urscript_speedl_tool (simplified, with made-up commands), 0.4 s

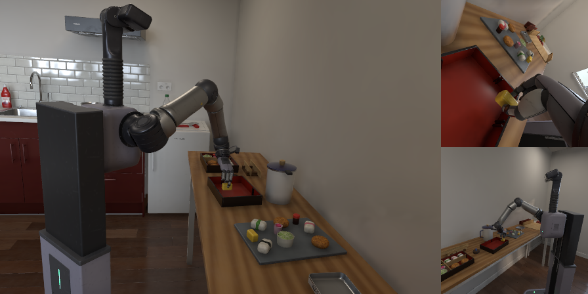R 61 478 1251, 0 100 0, 28 0 -96, 10, tips 12 23 104, 12 56 105, 5 36 59, -8 35 52. Base. Camera 557, 2 25 97, 100 -7 0

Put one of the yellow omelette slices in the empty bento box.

speedl(in_tool([-0.001, -0.002, 0.069, 0.02, -0.01, 0.00]), a=5)
rq_move(255)
set_thumb([0.000, 0.000, 0.000])
set_index([0.000, 0.000, 0.000])
set_middle([0.000, 0.000, 0.000])
set_ring([0.000, 0.000, 0.000])
set_base([0.000, 0.000, 0.000])
